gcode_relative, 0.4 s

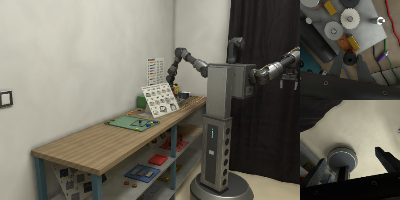R 569 -274 256, 0 0 -100, 0 -100 0, 110. L 60 736 82, 0 0 -100, -35 -94 0, 29. Base. Camera -1844 -1158 612, 63 75 -20, 76 -65 0

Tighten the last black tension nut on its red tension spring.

T2 G91 G1 X0.3 Y0.0 Z-0.3 A0.0 B-0.1 C-13.3 S0.0
